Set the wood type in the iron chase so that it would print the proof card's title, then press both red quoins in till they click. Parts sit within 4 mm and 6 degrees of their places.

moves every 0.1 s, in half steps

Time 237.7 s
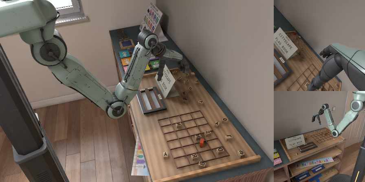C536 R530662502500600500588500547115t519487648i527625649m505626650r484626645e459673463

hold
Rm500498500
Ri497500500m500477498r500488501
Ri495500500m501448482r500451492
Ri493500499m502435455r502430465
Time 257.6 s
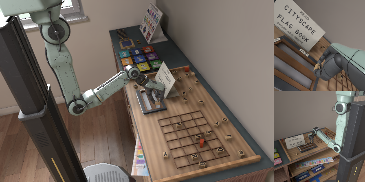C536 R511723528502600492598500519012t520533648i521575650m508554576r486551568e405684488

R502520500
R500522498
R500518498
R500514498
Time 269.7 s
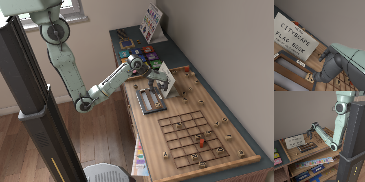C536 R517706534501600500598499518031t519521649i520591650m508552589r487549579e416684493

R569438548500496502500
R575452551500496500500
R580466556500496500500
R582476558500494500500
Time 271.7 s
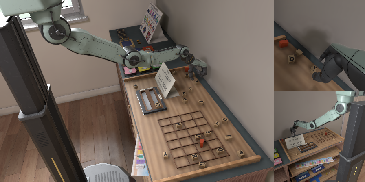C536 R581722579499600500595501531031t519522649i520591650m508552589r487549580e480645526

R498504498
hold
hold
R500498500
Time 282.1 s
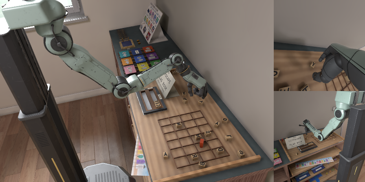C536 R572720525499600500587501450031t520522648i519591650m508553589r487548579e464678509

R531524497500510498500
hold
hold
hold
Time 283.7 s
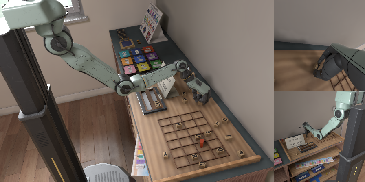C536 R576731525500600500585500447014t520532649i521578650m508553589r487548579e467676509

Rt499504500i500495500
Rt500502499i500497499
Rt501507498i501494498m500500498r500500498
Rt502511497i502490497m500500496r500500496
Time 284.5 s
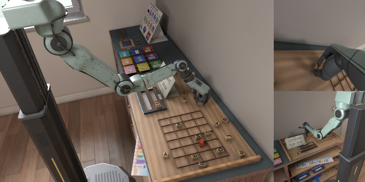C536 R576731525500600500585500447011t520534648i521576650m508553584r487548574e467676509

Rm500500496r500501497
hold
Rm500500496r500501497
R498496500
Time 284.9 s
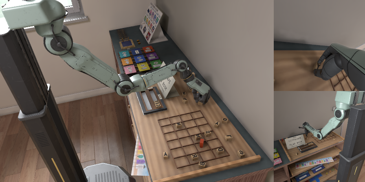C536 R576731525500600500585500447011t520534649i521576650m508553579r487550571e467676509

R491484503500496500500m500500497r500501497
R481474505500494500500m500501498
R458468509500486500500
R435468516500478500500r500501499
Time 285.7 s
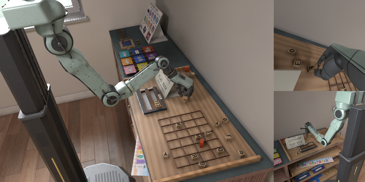C536 R550720531501600500596499473012t520534649i521576650m508554576r487551567e444690504

R393496525500466502500
R393500525500464502500
R390504526500464502500
R390508526502466502500
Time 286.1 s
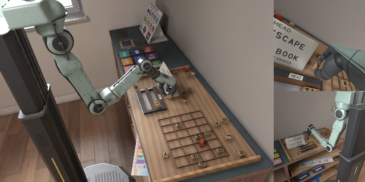C536 R526720537501600499600499500012t520534649i521576650m508554576r487551567e424695497

R403512522502468502500
R426518518500476502500
R451518512500484502500
R479510507
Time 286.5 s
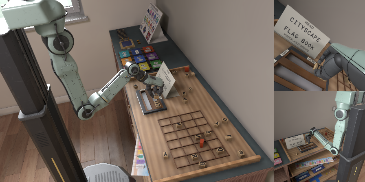C536 R510723541501600499598499518012t520534649i521576650m508554576r487551567e411697491

R496504501
R500502500502500502500
hold
hold
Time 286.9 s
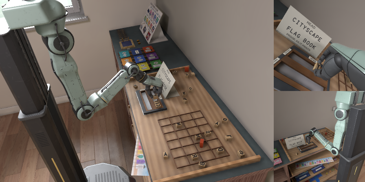C536 R509723541500600500598500519012t520534649i521576650m508554576r487551567e411697491

R500510500500502500500
R500520500500504500500
R498522500
R500516500
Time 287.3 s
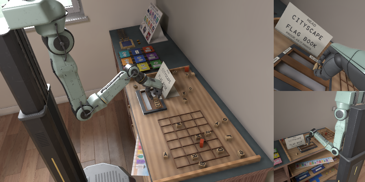C536 R509727541500600500599500517012t520534649i521576650m508554576r487551567e410697490

R501512496
R501510494
R501506494
hold
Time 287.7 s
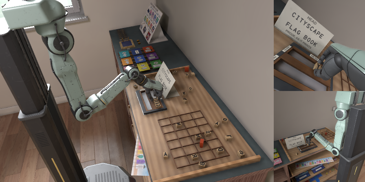C536 R509729540500600500599500517012t520534649i521576650m508554576r487551567e409697490

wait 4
R500502498
hold
hold
hold
Rt501506499i501495499
R500504498t500501500i500500501
Rt500499500i500501500
hold
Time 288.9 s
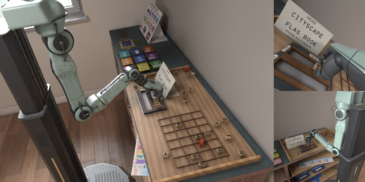C536 R509729540500600501599499517014t520532649i521577650m508554576r487551567e408697489

Rt500499500i500501500
Rt500499500i499502500
Rt500495500i499506500m500500501r500500501
R500502500t500494500i499508500m500500502r500498506
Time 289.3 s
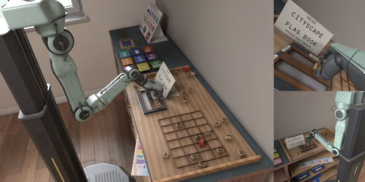C536 R509729540500600500599500517017t520531649i520579650m508554576r487551568e408697489

R500494500t500494500i499508500m500499508r500499506
R502482498t500496500i499507500m500500507r500499506
R510470487t500501500i500501500m500500507r500499506
R521464473i500498500m500501504r500499506
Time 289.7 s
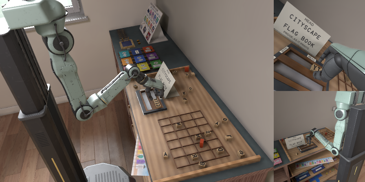C536 R510724537500600500599500517024t520527649i520586650m508553585r487549576e410697490

R538466452500498500500r500499504
R556472432m500500503
R563478423500496500500i500499500r500500501
R564484421498496500500
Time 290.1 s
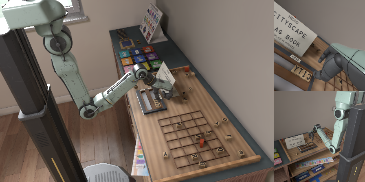C536 R523718523500600501598500520022t520528649i520584650m508553588r487549579e417697492

R562490421498498500500m499499502
R562492421498498500500
R564494421498496500500
R564496421
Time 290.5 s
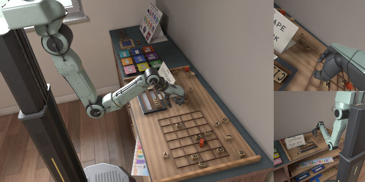C536 R537717505499600500597501522021t520528649i520584650m508552589r487549580e429695491

R562498421500498498500
R562500421500498498500
R562502421498496500500
R564502421
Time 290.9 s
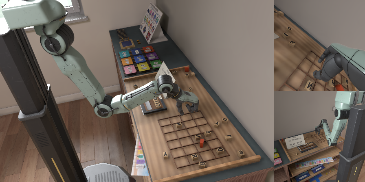C536 R551717487499600500597501525021t520528649i520584650m508552589r487549580e442691486

R564504421500498498500
R562508421500498498500
R562512421498496498500
R559516427
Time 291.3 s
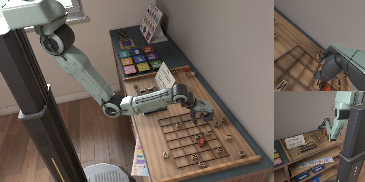C536 R565719470500600500596500527021t520528649i520584650m508552589r487549580e455685478

R546522441
R533522461500498500500
R515514482
R505504497498500498500
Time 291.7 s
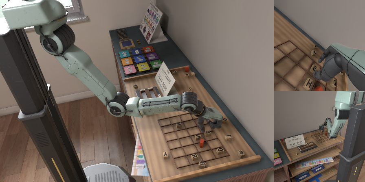C536 R571723462499600501596501529021t520528649i520584650m508552589r487549580e463680473

hold
hold
hold
hold
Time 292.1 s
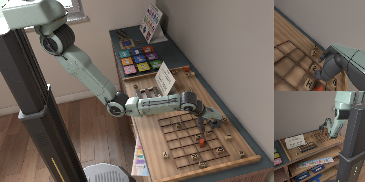C536 R571723462500600500596500528021t520528649i520584650m508552589r487549580e462680473

R500514502500498500500
R499526504500496500500
R499528504
R500526500
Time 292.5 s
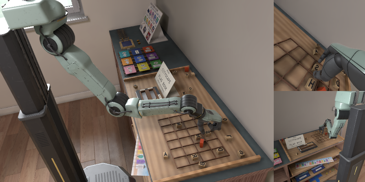C536 R571728463500600500595500530021t520528649i520584650m508552589r487549580e462680473

R500520500
R500512500
hold
hold
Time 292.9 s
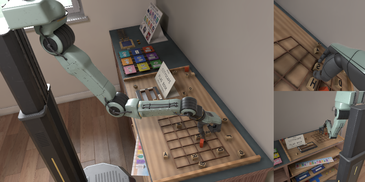C536 R571731463500600500595500530021t520528649i520584650m508552589r487549580e461681473

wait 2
Rt500502500i500498500
Rt500505500i501495500
hold
Rt499505500i500495500
Rt500504500i500495500
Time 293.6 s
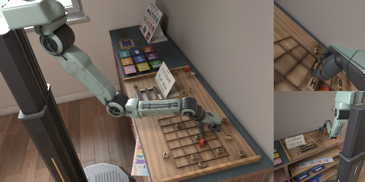C536 R571730463500600500595500530014t520533649i521580650m507552589r487549580e461681473

Rt500504500i500495500
Rt500501499i500498499
Rt501506498i501494498m500500498r500500498
Rt501510497i501490497m501500496r500500496
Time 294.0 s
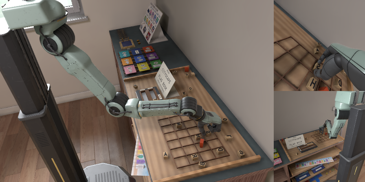C536 R571730463500600500595500530012t519534648i521578650m507552589r487549579e461681473

Rt501512497i501490497
Rm500500496r500500496
Rm500500496r500500497
Rm500500496r500500497
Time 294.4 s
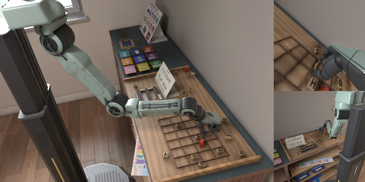C536 R571731463500600500595500530011t519535648i521577650m508553584r487549574e461681473

Rm500500496r500501497
hold
R498498502m500500496r500501497
R493488507
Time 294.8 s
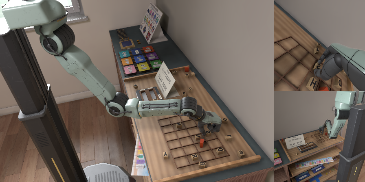C536 R571730463500600500595500530011t519535648i521577650m508553580r487550571e461681474

R487476518m500500497r500501497
R466468545m500501498
R446466570500502500500
R437474585500504500500
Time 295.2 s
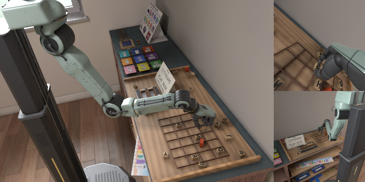C536 R564724472501600500596499529011t519535648i521577650m508553576r487551568e454686478

R435482587500504502500
R435488587502504502500
R435490587502504502500
R435492589
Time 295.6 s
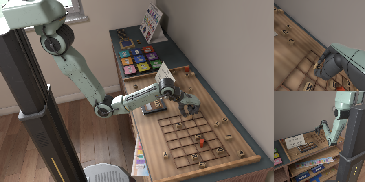C536 R549721491501600500597500526011t519535648i521577650m508554576r487551568e440692486

R435494589500502500500
R435498589502504500500
R435498587502504502500
R435500587
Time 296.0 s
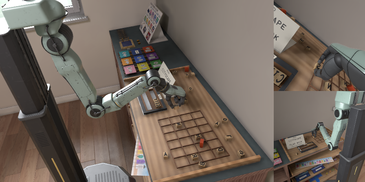C536 R535719511501600500597499523011t519535648i521577650m508554576r487551568e427695491

R435502587502502502500
R435502587502504500500
R435504587500504500500
R435506587
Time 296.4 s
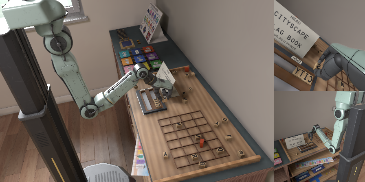C536 R520720530501600499598499520011t519535648i521577650m508554576r487551568e417697492

R438510583502502502500
R450512569
R464516549502502500500
R482510525
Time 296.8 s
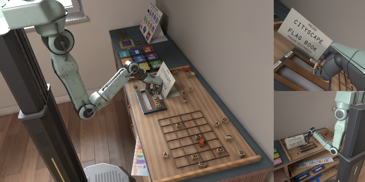C536 R509723545501600500598499519011t519535648i521577650m508554576r487551568e412697492

hold
R500500500
hold
R500502498
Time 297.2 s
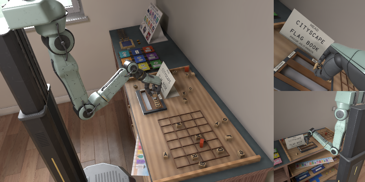C536 R508723546500600500598500519011t519535648i521577650m508554576r487551568e412697492

R500510498
R498518500500502502500
R498522500
R500520500
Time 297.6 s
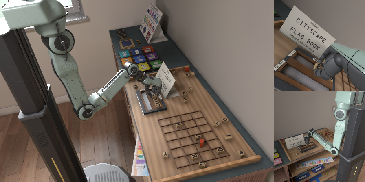C536 R508726546499600500598501518011t519535648i521577650m508554576r487551568e411697491

R500514498
R501508494
R501504494
R501502496
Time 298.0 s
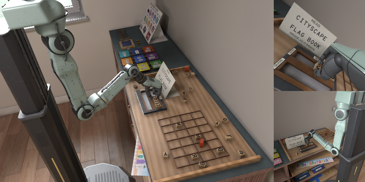C536 R508729545499600500598500518011t519535648i521577650m508554576r487551568e410697491

hold
hold
R500502498t501508498i501492498r500501499
Rt500503500i500497500r500501500
Rt500499500i500501500r500499500
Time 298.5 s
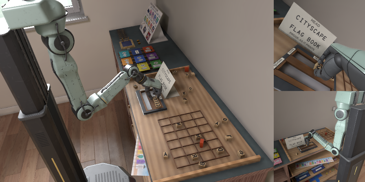C536 R508729545500600500598500518012t519534648i521577650m508554576r487552568e410697491

R500504500r500499501
Rt500499500i500501500
Ri500502500
R500502500t500497500i499504500
R500500500t500492500i499509500m500499504r500499503
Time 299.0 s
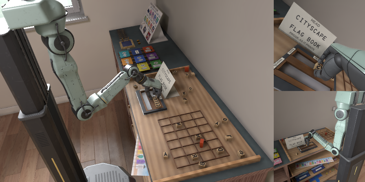C536 R508729545500600500598500518015t519532648i520580649m508554576r487551569e410697490

R500492500t501487500i499514500m500499508r500499506
R500480500i499515500m500498509r500499507
R502462502t500495500i499506500m500500507r500499507
R501444504i500499500m500500505r500499505
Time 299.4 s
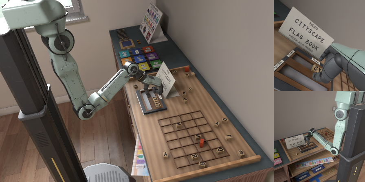C536 R508723545500600500598500518033t520521648i519594649m508552586r487549577e411697491

R505422509m500501504
R511406518t500501500r500500502
R517402531
R523406542498498500500
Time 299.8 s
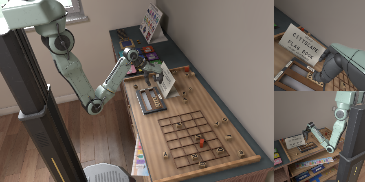C536 R511702550500600500598500518031t519521648i519591649m508553589r487549580e422696499

R532414554
R538426565500498502500
R542440574
R547454581500498500500
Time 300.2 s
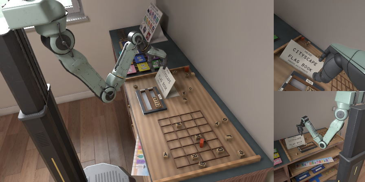C536 R519687565500600500598501519031t519521648i519591649m508553589r487549580e440689514

R550468587
R550482589502496498500
R552496590502496498500
R552510592
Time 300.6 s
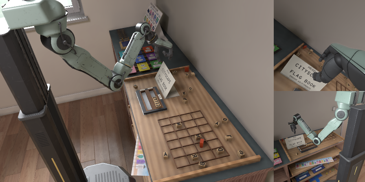C536 R531684585499600499598501521031t519521648i519591649m508553589r487549580e451680527

R550524589502498498500
R549538585502496498500
R547550581
R544562574502498498500
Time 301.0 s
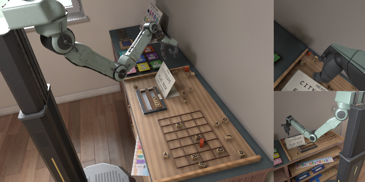C536 R542693604499600499597501523031t519522648i519591649m508553589r487549580e457671537

R538574567
R531584558503498496500
R525594545
R519596530
